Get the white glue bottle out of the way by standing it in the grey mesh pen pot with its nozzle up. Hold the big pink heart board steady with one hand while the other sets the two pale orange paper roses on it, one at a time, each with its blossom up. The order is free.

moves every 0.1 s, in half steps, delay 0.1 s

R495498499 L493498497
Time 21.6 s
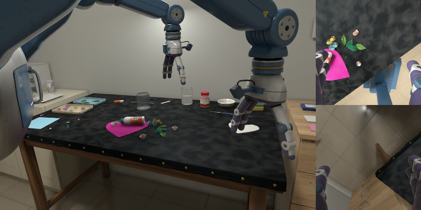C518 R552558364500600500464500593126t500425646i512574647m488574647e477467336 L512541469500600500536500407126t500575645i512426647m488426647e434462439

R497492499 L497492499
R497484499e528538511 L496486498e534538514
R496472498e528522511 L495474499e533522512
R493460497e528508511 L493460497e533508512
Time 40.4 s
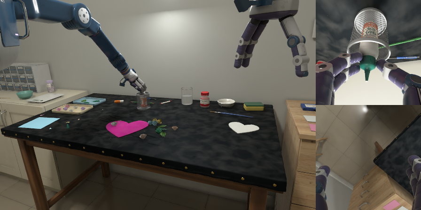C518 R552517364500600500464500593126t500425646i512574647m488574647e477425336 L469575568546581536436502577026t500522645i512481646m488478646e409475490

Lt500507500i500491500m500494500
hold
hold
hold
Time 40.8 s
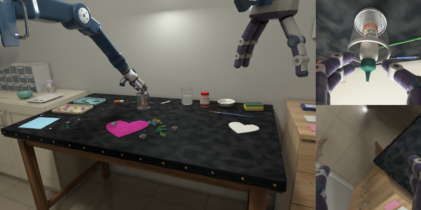C518 R552517364500600500464500593126t500425646i512574647m488574647e477425336 L469575568546581536436502577044t500531645i512470646m488469646e409475490

hold
hold
L489490493t500504500i500496500m500496500
L489484493t500516500i500484500m500484500
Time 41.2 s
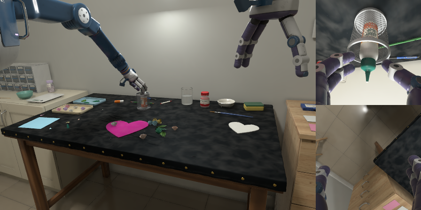C518 R552517364500600500464500593126t500425646i512574647m488574647e477425336 L469575568546581536436502577044t500531645i512470646m488470646e409475490

L489470493t500527500i500472500m500473500
L489458493500502500500t500535500i500464500m500465500
L485448491501504502500t500530500i500473501m500474501
L481448481500506504500t500519499m500485500
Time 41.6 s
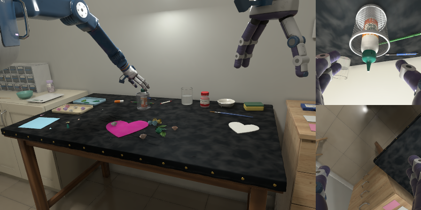C518 R552517364500600500464500593126t500425646i512574647m488574647e477425336 L469569568546581535437502577105t500561646i512440647m488440648e407470491

L475458466498512508500i500491499m500491499
L471472452497520514500
L465488439495526519500
L463502431495528522500t500501500
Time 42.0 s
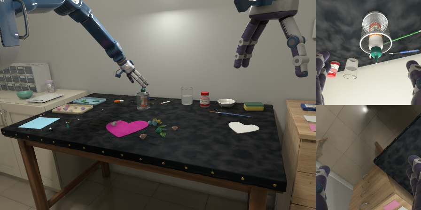C518 R552517364500600500464500593126t500425646i512574647m488574647e477425336 L466563560545585529446500584126t500574645i512427647m488427647e400459493

L465516423496528524500
L466524418497528525500
L467528412496530528500
L468530409496530528500
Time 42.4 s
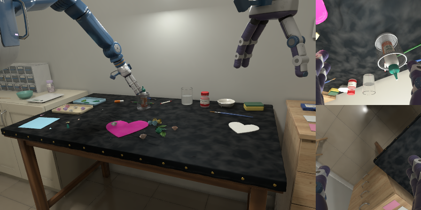C518 R552517364500600500464500593126t500425646i512574647m488574647e477425336 L461568544536592518465495593126t500575645i512426646m488427647e396454493

L470532408498530527500
L470532408500530526500
L469532407500530526500
L466530406501532525500
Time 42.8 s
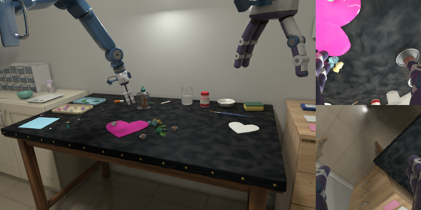C518 R552517364500600500464500593126t500425646i512574647m488574647e477425336 L457577527522597511487492599126t500575645i512426646m488427647e400453491

L463528408500534523500
L459524410502536522500
L455522408502538522500
L452518410503540520500
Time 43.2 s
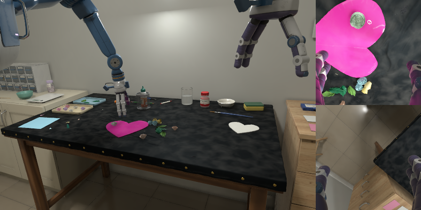C518 R552517364500600500464500593126t500425646i512574647m488574647e477425336 L452584508508599507510492599126t500575645i512426646m488427647e409452488

L447514410502542518500
L445512410502542518500
L444510412500542516500
L441508412498542515500
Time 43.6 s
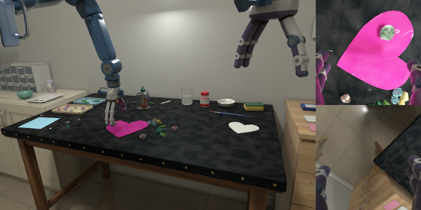C518 R552517364500600500464500593126t500425646i512574647m488574647e477425336 L444588491497600506535495594126t500575645i512426646m488427647e416452483

L439506411498542515500
L437506412498542513500
L435504413496542512500
L437506416496540512500
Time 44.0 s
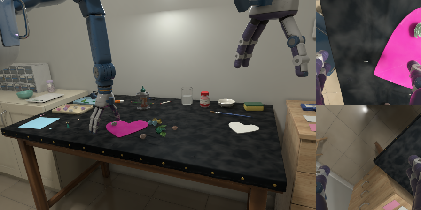C518 R552517364500600500464500593126t500425646i512574647m488574647e477425336 L434590473489599506558502582126t500575645i512426646m488427647e424451478

L443512427496534509500
L451520439495528508500
L462528457496520505500
L474532473499512503500
